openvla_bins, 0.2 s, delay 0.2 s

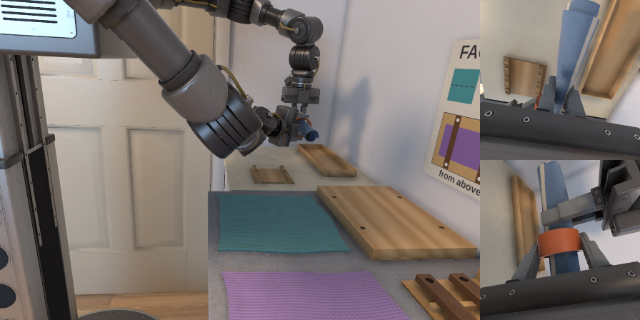R 190 -103 965, 68 -5 73, 22 -93 -28, 60. L 185 -112 1007, -5 95 30, 99 2 10, 14. Base. Camera 335, 5 -95 -30

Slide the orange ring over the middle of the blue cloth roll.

128 128 128 128 128 128 117 128 128 128 128 128 128 1 128 128 128
